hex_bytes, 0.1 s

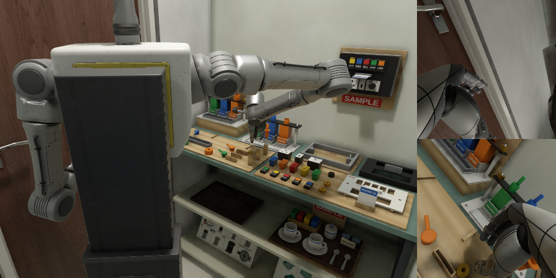R 211 520 1250, 0 100 0, 30 0 95, 34, tips 14 25 134, 26 76 135, 7 76 135, -11 43 72. L -529 171 876, -32 -90 -30, 94 -35 6, 104, tips 9 10 133, 25 -112 135, 6 -113 135, -11 -113 131. Base. Camera 612, 0 39 92, 100 0 0

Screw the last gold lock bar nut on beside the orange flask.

7FB7BD87F800800800AA8800800800800800800800800800800800800800800800800800800000800800800800800800800800800800800800800800800
